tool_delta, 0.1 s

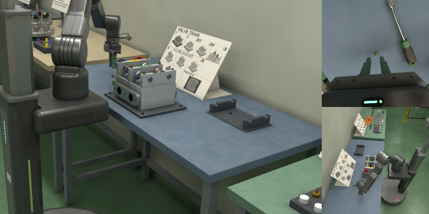R -220 630 2193, 0 100 0, 47 0 -88, 26. Base. Camera 695, 2 36 93, 100 -5 0

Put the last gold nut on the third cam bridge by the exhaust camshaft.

R500500506500500500500 B500500500
